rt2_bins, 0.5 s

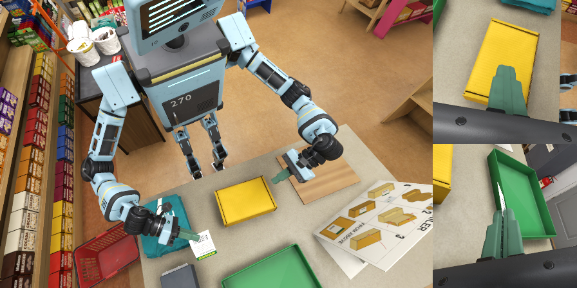R 592 -224 187, 59 70 -40, 63 -9 77, 0. L 561 121 232, -6 -77 -64, -100 8 1, 0. Base. Camera 719 -142 951, -48 17 -86, 45 89 -8

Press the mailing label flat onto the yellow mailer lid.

0 99 217 123 128 129 124 255 128 128 128 128 128 128 254 128 128 128
